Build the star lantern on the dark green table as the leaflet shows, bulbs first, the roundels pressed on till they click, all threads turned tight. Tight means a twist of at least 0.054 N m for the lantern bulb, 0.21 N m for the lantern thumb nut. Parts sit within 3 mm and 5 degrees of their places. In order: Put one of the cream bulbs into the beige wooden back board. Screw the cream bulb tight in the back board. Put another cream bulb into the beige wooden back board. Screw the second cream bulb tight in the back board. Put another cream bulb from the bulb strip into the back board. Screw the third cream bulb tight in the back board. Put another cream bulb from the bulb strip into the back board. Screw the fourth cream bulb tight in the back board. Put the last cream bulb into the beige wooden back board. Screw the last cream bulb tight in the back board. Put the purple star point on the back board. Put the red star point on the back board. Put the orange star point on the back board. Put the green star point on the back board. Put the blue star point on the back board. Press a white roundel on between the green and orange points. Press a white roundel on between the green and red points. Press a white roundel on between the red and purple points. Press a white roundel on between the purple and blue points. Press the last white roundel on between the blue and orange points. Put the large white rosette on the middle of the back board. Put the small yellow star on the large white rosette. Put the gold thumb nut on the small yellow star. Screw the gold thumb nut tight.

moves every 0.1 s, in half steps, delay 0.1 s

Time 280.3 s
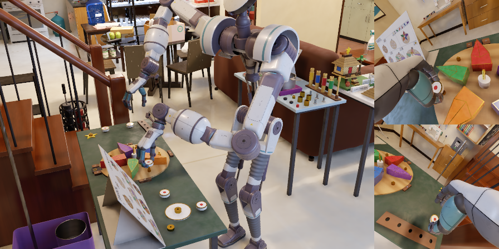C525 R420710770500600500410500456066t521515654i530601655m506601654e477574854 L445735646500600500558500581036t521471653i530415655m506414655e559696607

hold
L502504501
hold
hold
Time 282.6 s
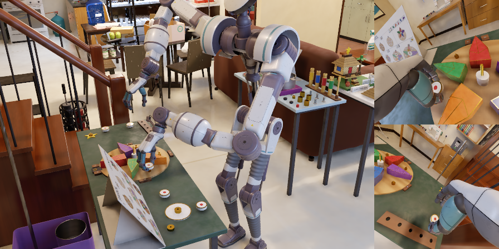C525 R420711770500600500410500456066t521515654i530601655m506601654e477574854 L445739646500600500558500581036t522471653i530415654m505414654e560698609

L501496503
L501494503
hold
hold
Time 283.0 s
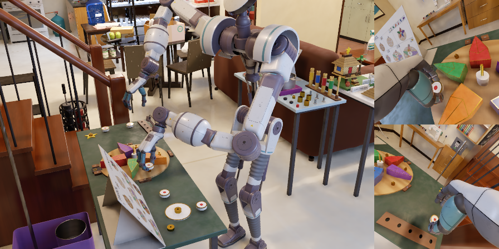C525 R419710770500600500410500456066t521515654i530601655m506601654e477574854 L446739646500600500558500581036t522471653i530415654m505414654e560698609

hold
Lt501484497i500510498m500506499
Lt500501500i500501500m500501500
L500498500i500499500m500499500
Le496494494
Lt500500499i500499500m500499500
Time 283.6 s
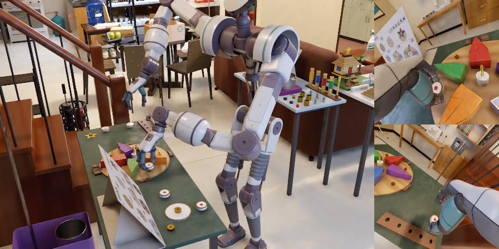C525 R419710770500600500410500456066t521515654i530601655m506601654e477574854 L445738646500600500558500581040t522473653i530413655m505412655e560697608

Lt500501500
Lt500504500i500495500m500495500
L502498501t500508500i500491499m501491499
L502486501t500510500i500489499m501489499
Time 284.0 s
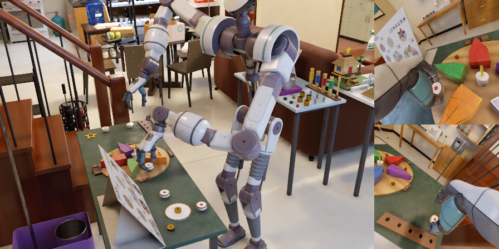C525 R420710770500600500410500456066t521515654i530601655m506601654e477574854 L446738646500600500558500581048t522477653i530408655m505408655e560697608

L501472498t500509501i500491500m500491500
L505458487500506500500m500495500
L513454473500512500500t500502500
L525462441500520500500i500499500e543468440
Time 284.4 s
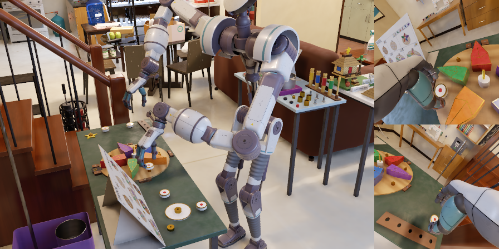C525 R419710770500600500410500456066t521515654i530601655m506601654e477574854 L447730644500600500562500579066t522485654i530400655m506399654e561694604

L538476414500528500500e574460422
L550492391501534498500e602454411
L554504381503540499500e618450414
L555512378502542501500e623446422
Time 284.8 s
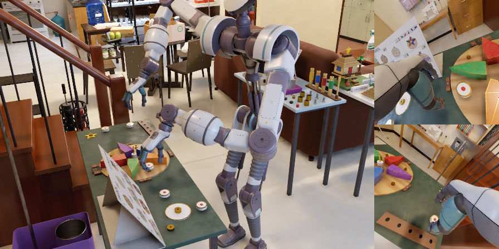C525 R420710770500600500410500456066t521515654i530601655m506601654e477574854 L456728622501600499579500561066t522485653i530399655m506399654e580685587

L554516381502540501500e618444435
L548524394502534501500e599450451
L539532412504528501500e578460466
L525536443504518501500
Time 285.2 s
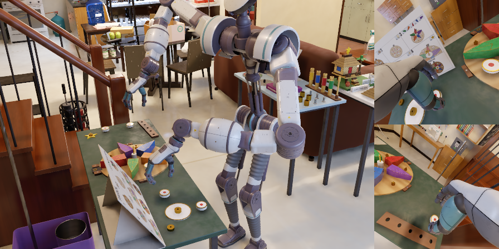C525 R420710770500600500410500456066t521515654i530601655m506601654e477574854 L466732600500600499592500539066t522485653i530399655m506399654e601674576

L513532468502510501500
L506524490
L502514494
L501506498
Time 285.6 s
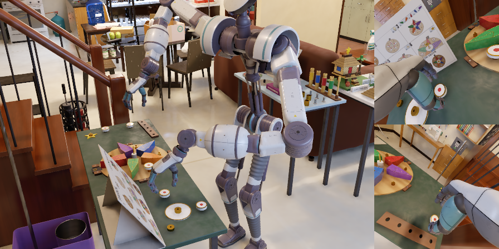C525 R419710770500600500410500456066t521515654i530601655m506601654e477574854 L468737596500600500594500535066t522485653i530399655m506399654e605674575

L500504500
hold
hold
L499516502t500498500i500502500m500502500
L499530502t500495500i500505500m500505500
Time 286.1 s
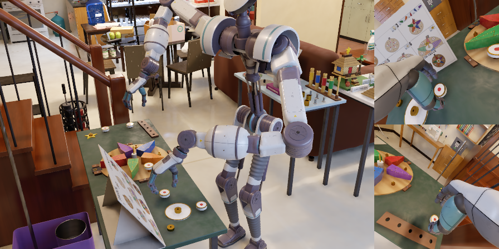C525 R420710770500600500410500456066t521515654i530601655m506601654e477574854 L468738596500600500594500535066t522485653i530399655m506399654e605674576

L501532503t500495500
L500520500t500497500i500501500m500501500
L500512500t500489499i500507499m500503499
L500508500t500499500i500502500m500501500
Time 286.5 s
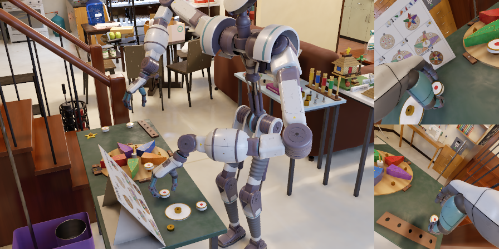C525 R420710770500600500410500456066t521515654i530601655m506601654e477574854 L468744596500600500594500535057t522480653i530403655m506403654e604677577

Lt500494500i500505500m500503500
Lt499504501i500498501m500500501
hold
hold
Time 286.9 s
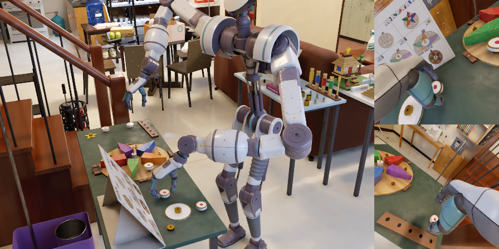C525 R420710770500600500410500456066t521515654i530601655m506601654e477574854 L468744596500600500594500535053t521478654i530405655m506405655e604677577

Lt500498500i500503500m500502500
L499500497t500494500i500506500m500505500
Li500506500m500505500
Lt500495500i500506500m500505500
Lt500495500i500507500m500505500
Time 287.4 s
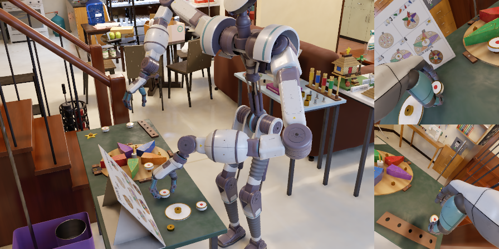C525 R420710770500600500410500456066t521515654i530601655m506601654e477574854 L468744596500600500594500535043t521474654i530411655m506409655e604677577

Lt500495500i500502500m500505500
Lt500500499m500505500
Lt501493498i500507498m500502499
Lt502481496i500515497m500505498
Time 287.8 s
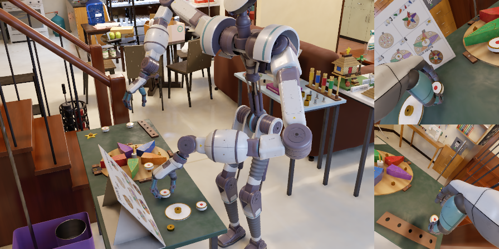C525 R420710770500600500410500456066t521515654i530601655m506601654e477574854 L468744596500600500594500535040t521473654i530413655m506413655e604677577

Lt503470492i499520494m500508497
L500496500500502500500t503467491i499521494m500509497
L499484502i499522494m500510497
L495470507500504500500
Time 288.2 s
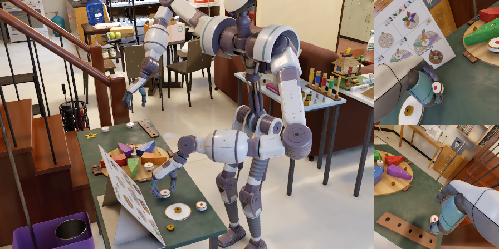C525 R420710770500600500410500456066t521515654i530601655m506601654e477574854 L468744596500600500594500534036t521471653i530415655m505414654e604676577

L481458525500512500500
L464452548500520500500e460482493
L439456573500530500500e432486499
L422466589500538500500e412492506
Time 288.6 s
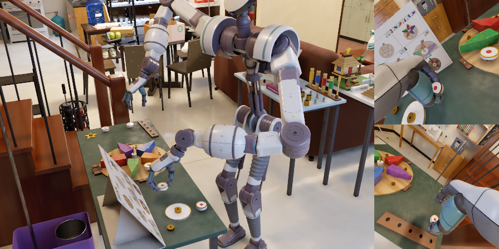C525 R420710770500600500410500456066t521515654i530601655m506601654e477574854 L462734603500600500597500524036t521471653i530415655m505414654e596673576

L409478593501542498500e395494514
L400480589500544500500e387490520
L393482585502546501500e381484528
L393490580502546501500e378482536
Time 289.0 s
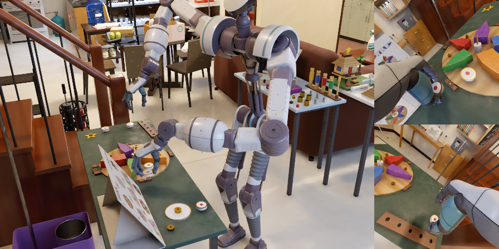C525 R419710770500600501410500456066t521515654i530601655m506601654e477574854 L442730623500600499600500492036t521471653i530415655m505414654e572671580

L387492573502546501500
L387500569502542501500
L395510559501536503500
L410520548501530503500
